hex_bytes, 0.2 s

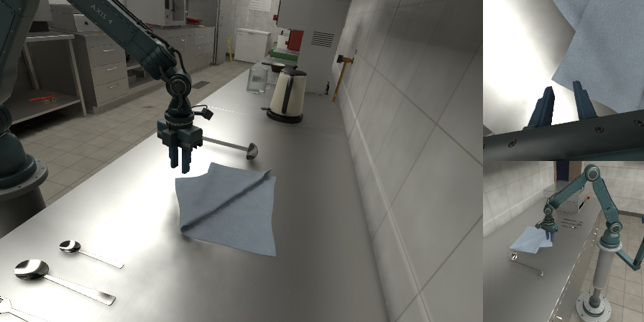R -121 378 575, 0 100 1, 85 0 -52, 30. Camera 433, 6 51 86, 99 -12 0

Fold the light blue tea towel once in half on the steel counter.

81281988E8027ED800BB0
